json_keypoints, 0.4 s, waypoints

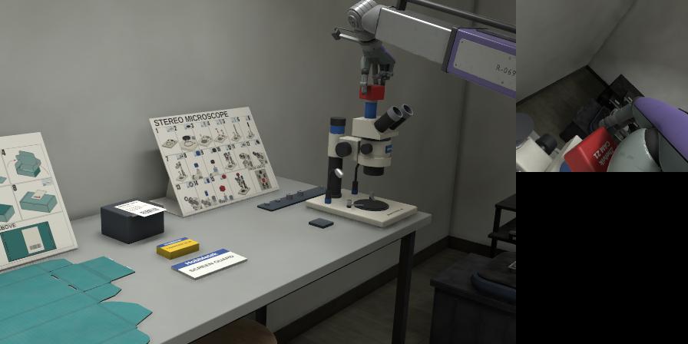R 657 -446 368, -1 0 -100, -8 -100 0, 81, tips 15 -1 122, 24 95 122, 7 96 123, -9 31 78, -18 32 70. Base. Camera 62 1126 530, 51 -83 -24, -85 -53 3
{"arm": {"points": [657.6, -446.2, 487.6, 660.9, -395.9, 367.5, 653.0, -496.6, 367.6], "thumb": [15.2, -0.7, 122.1], "index": [23.9, 95.0, 121.7], "middle": [6.6, 95.5, 123.2], "ring": [-8.5, 31.2, 78.2], "little": [-17.9, 32.2, 70.0]}, "base": [0.0, 0.0, 0.000]}

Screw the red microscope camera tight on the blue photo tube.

{"arm": {"points": [656.2, -445.8, 487.7, 619.3, -412.0, 367.7, 692.9, -479.8, 367.7], "thumb": [15.3, -0.4, 122.1], "index": [23.9, 94.2, 121.6], "middle": [6.6, 95.7, 123.1], "ring": [-8.8, 31.0, 76.9], "little": [-17.5, 32.6, 70.7]}}
